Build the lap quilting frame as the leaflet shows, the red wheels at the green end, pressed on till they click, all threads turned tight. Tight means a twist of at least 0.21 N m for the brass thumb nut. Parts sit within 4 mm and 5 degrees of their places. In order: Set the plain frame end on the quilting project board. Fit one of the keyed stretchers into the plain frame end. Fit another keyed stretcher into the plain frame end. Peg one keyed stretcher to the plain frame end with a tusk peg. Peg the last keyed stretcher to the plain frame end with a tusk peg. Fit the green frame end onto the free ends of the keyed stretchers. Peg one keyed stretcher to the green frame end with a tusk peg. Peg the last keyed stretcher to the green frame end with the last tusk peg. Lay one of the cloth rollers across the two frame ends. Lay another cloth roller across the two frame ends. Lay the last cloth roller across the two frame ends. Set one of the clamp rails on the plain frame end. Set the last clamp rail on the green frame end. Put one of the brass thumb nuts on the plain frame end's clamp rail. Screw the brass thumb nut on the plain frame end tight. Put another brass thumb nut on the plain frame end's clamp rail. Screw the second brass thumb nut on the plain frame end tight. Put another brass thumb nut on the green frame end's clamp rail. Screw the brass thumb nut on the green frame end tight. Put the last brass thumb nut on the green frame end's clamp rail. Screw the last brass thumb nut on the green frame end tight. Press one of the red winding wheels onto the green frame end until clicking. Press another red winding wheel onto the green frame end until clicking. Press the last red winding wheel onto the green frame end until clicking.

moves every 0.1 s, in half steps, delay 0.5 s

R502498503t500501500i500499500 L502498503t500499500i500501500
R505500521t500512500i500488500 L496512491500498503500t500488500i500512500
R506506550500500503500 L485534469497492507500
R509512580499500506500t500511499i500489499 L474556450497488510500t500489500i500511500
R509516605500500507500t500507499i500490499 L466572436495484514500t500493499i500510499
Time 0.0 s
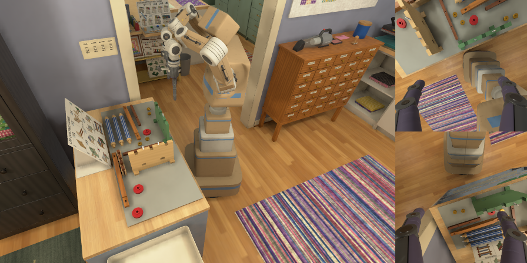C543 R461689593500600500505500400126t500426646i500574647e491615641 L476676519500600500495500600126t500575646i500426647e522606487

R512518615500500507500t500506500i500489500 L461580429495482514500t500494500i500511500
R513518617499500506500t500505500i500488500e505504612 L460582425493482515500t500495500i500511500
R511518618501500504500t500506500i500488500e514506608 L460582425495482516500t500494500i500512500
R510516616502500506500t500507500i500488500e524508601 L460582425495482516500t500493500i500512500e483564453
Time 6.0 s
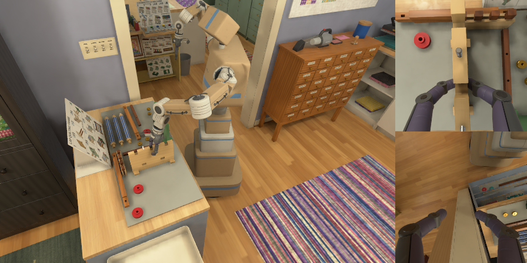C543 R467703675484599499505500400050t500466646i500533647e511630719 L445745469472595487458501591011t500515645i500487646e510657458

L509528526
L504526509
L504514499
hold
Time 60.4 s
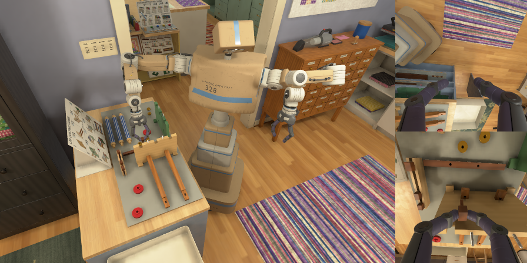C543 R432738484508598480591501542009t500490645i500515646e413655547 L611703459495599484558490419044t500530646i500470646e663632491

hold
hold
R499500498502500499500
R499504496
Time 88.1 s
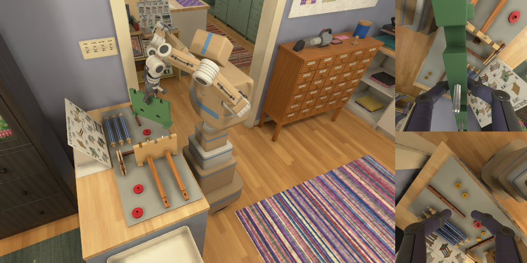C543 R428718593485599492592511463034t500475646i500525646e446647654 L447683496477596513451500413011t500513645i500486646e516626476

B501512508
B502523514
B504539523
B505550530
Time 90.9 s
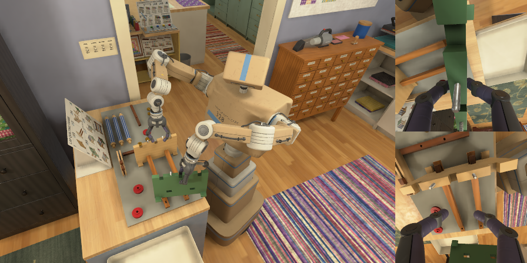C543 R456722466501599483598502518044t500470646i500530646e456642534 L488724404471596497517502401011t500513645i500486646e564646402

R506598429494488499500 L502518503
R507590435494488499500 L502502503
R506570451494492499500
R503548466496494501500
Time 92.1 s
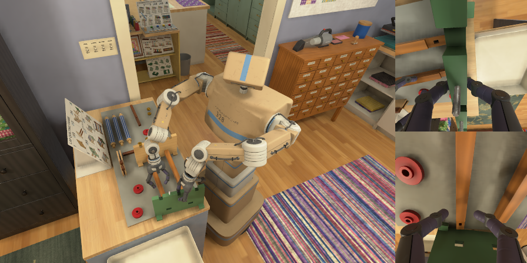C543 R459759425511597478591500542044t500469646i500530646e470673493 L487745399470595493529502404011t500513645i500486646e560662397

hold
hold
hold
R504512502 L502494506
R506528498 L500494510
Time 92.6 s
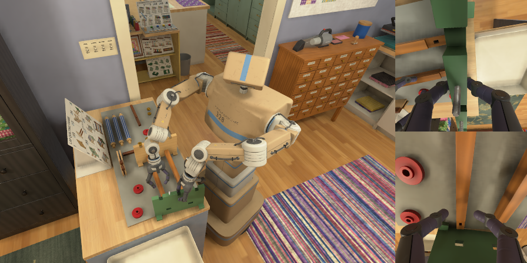C543 R459759425511597477591500542044t500469646i500530646e470673493 L487745399470595493529502404011t500513645i500486646e560662397

R506534495 L498494514
R506534495 L498494511
R505530496 L501494509
R505526496
R504514499 L502494503
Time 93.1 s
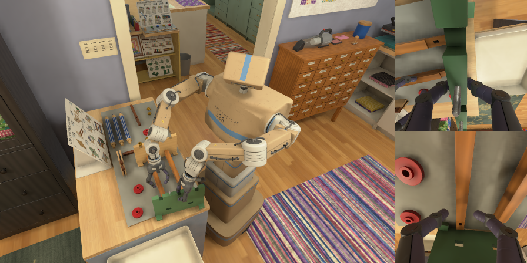C543 R460760425511597477591500542044t500469646i500530646e470674493 L487745399470595493529502404011t500513645i500486646e560662397

hold
hold
hold
hold
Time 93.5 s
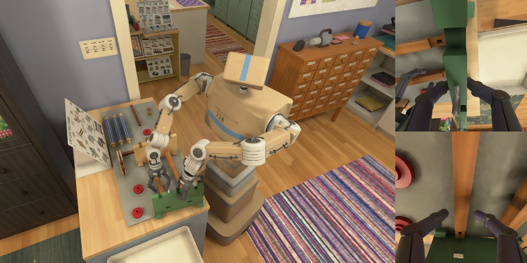C543 R460768423511597478591499542044t500469646i500530646e473680490 L486745401470595493529502404011t500513645i500486646e559662398

Rt500505500i500496500
hold
Ri500496500
Rt500505500i500496500
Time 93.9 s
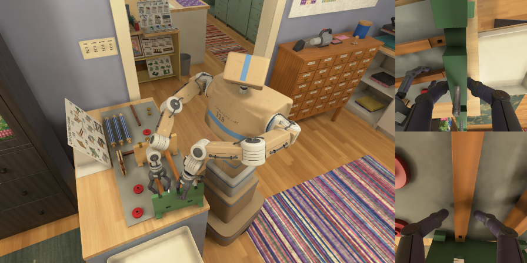C543 R460770423511597477591500542044t500469646i500530646e474682490 L486745401470595493529502404011t500513645i500486646e559662398

Ri500496500
Rt500504500i500496500
Rt500504500i500496500
Rt500504500i500496500
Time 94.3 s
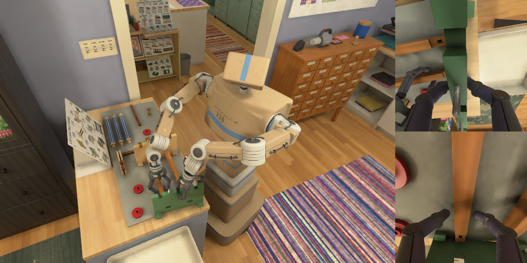C543 R460770423511597477591500542037t500474646i500527646e474682490 L486745401470595493529502404011t500513645i500486646e559662398

Rt500504500i500496500
Rt500504500i500496500
Rt500499500i500499500
Rt500510496i500485494
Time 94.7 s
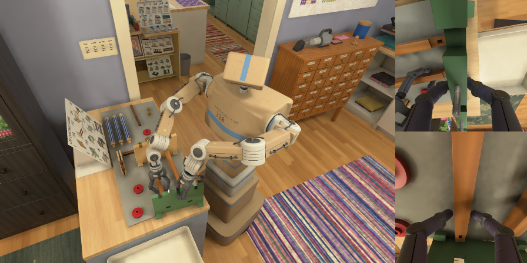C543 R460770423511597477591500542028t500478646i500523646e474682490 L486745401470595493529502404011t500513645i500486646e559662398

Rt500521490i500469485
Rt500530484i500459476
R502496506499500498500
R503488508495500496500
R501480509490500497500
R500474507488500497500
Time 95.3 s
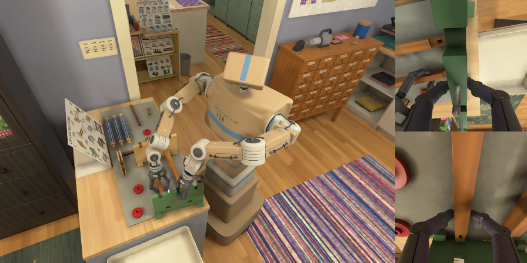C543 R460770423511597477591500542019t500483645i500518646e474682490 L486745401470595493529502404011t500513645i500486646e559662398

R500474507489500495500
R502474506489500495500
R501476504490500497500
R501482504493500497500
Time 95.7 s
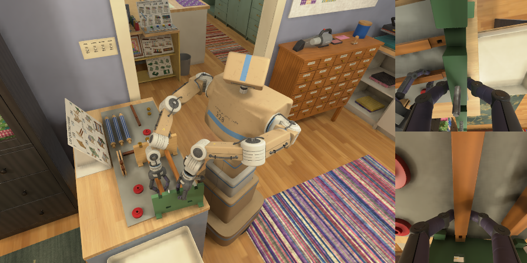C543 R461769423512596475591499542017t500484645i500518645e473682491 L486745401470595493529502404011t500513645i500486646e559662398

hold
hold
hold
hold
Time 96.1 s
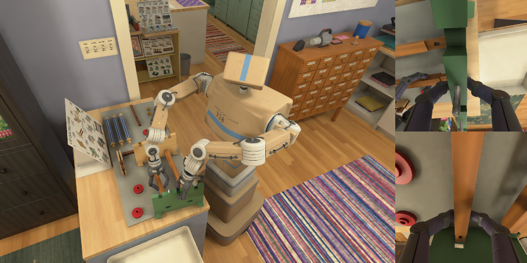C543 R460764423515594468591500542017t500484645i500518645e465678497 L486745401470595493529502404011t500513645i500486646e559662398

hold
L501494502501500502500
hold
L501496504
L500494507
L500494510
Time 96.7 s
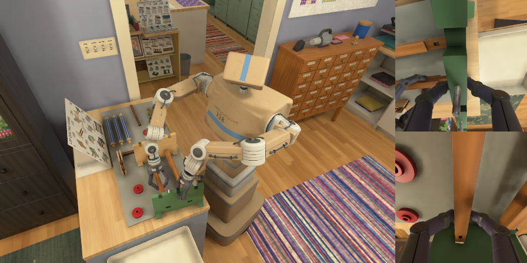C543 R460763423515593466591500542017t500484645i500518645e463677499 L486745401470595493529502404011t500513645i500486646e559662398

hold
L504494505
L504494505
hold
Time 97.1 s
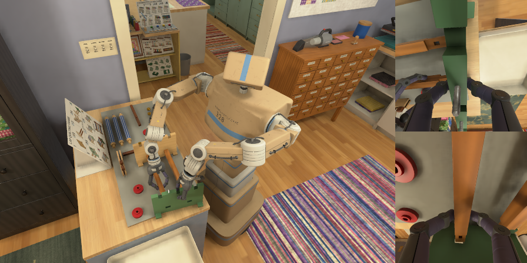C543 R460763423516593466591500542017t500484645i500518645e463677499 L486745401470595494529503404011t500513645i500486646e559662398

L502494506
hold
L502494506
L502494506
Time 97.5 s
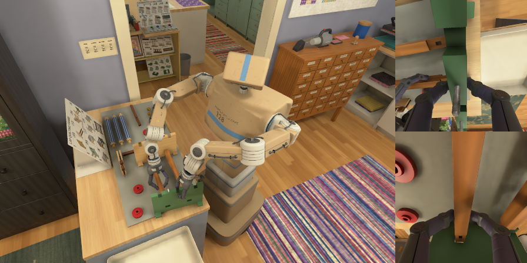C543 R460763423516593466591500542017t500484645i500518645e463677499 L485745402470595494529503404011t500513645i500486646e558662398

L500494507
L500494507
L500494507
hold
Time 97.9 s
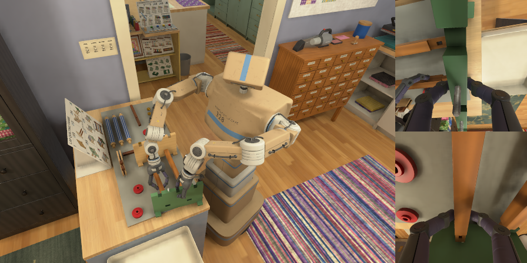C543 R460763423516593466591500542017t500484645i500518645e463677499 L485745403470595494529503404011t500513645i500486646e558662399

hold
hold
Rt500515494i500478491
Rt500501500i500499500
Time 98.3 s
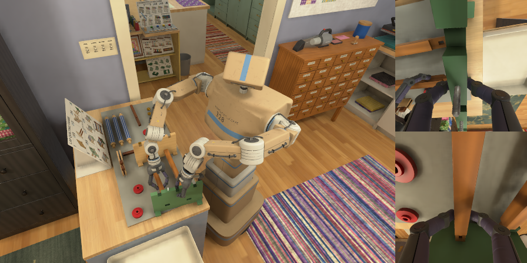C543 R460763423516593466591500542017t500484645i500518645e463677499 L485745404470595494529503404011t500513645i500486646e557662399

Rt500498500i500502500
Rt500496500i500504500
Rt500489500i500510500
Rt500487500i500512500
R502498503t500491500i500508500
Rt500496500i500503500 L502494503
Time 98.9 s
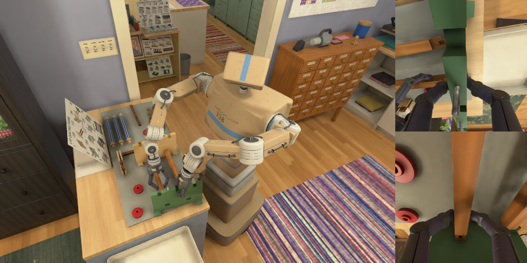C543 R460763423516593466591500542021t500482646i500520646e463677499 L485745404470595494529503404011t500513645i500486646e557662399

hold
hold
R500486507
R498468514
